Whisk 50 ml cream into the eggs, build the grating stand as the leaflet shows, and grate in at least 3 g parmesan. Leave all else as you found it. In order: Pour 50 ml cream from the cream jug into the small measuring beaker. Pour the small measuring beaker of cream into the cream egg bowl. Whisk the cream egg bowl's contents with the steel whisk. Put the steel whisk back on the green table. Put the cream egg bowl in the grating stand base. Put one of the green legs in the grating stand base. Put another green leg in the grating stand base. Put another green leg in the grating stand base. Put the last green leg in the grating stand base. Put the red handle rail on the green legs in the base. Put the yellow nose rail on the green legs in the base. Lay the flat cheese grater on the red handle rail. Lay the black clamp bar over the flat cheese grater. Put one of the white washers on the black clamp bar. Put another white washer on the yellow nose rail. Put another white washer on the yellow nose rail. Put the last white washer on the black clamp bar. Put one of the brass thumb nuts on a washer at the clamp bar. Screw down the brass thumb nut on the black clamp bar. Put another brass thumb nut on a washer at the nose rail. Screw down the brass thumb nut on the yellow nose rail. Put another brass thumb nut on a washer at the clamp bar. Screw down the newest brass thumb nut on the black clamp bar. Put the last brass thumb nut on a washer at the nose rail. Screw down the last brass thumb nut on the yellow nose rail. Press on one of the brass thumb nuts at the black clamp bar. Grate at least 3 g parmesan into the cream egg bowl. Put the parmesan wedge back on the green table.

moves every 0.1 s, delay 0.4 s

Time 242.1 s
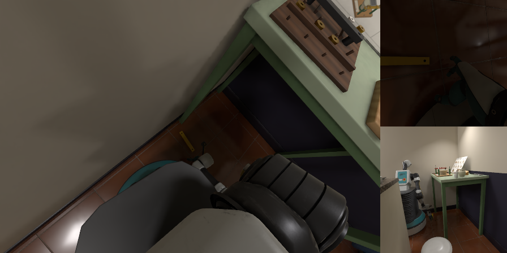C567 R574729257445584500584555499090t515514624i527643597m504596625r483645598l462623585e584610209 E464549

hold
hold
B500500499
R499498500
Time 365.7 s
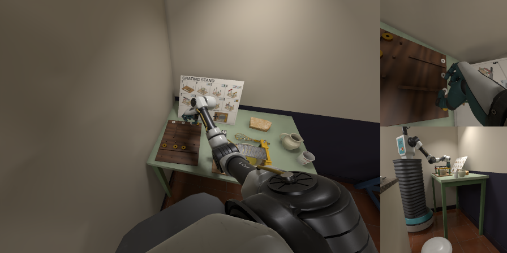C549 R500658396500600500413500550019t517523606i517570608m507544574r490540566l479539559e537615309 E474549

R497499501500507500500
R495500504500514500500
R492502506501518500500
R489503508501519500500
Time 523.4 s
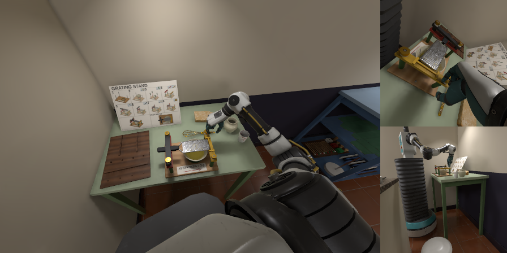C549 R530639361500600500401500485019t515522624i515567625m506544574r490540566l478539559e585607298 E474549

R522499505
R522499492i500496499
R513498480i500496499
R502498474i501495499
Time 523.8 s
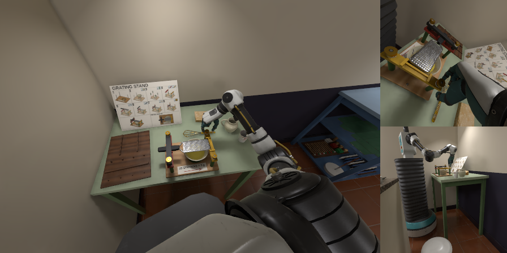C549 R527639366499600500401499484022t515522624i515575626m506544574r490540566l478539559e578609301 E474549

R488498475i501498500
R478499484i501502501
R475500500i500504501
R479499513i499505501
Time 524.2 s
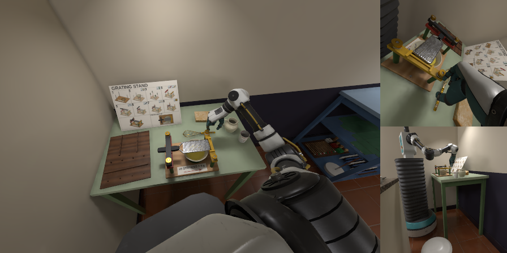C549 R535639365500600500401500485020t515522624i514569625m506544574r490540566l478539559e588603297 E474549

R490499522i499506501
R502499524i498504500
R515500517
R522499506i499497499
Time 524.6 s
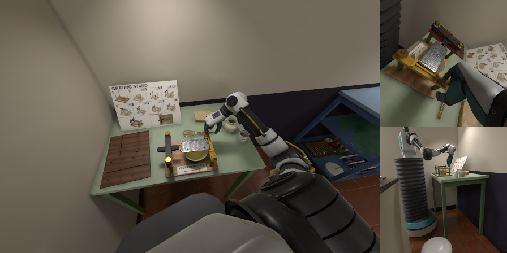C549 R528639361500600500401500485019t515522624i516567625m506544574r490540566l478539559e582609299 E474549

R521498492
R514498480i501495500
R501498474
R488498474i501498500
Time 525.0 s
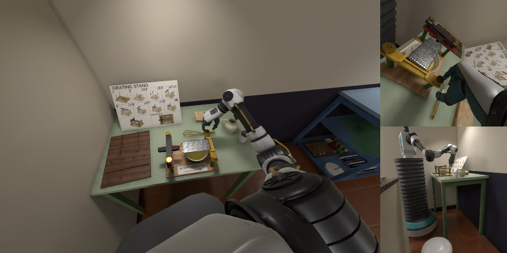C549 R530640368499600500401499485023t515522624i514576626m506544574r490540566l478539559e580607301 E474549

R478498485i500502500
R474499499i500504501
R480499513i500505501
R489500522i499507501
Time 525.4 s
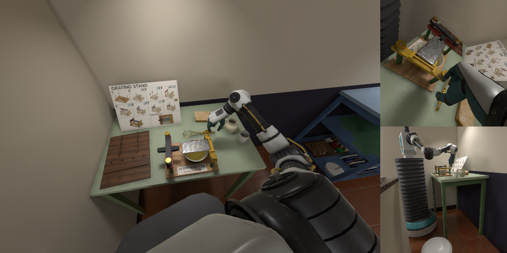C549 R535640363500600500401500485019t515522624i515568625m506544574r490540566l478539559e588603297 E474549

R503500524
R514500518i498499500
R521499505
R522498491i500496500
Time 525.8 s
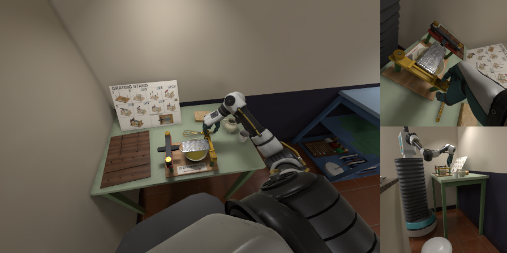C549 R527639363499600500401499484021t515522624i516572626m506544574r490540566l478539559e579609300 E474549

R513498480i500496500
R502498473i501494499
R487498475
R478498485
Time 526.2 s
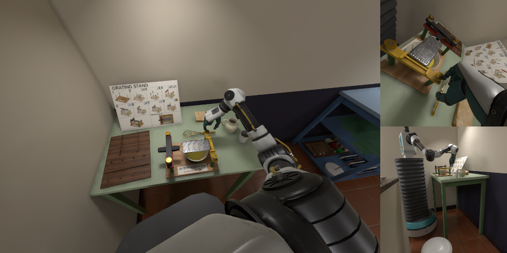C549 R532640368499600500401499485023t515522624i513576626m506544574r490540566l478539559e583606300 E474549

R476499501i500503500
R479499513i500506501
R490499522i499507501
R502499526i498506501
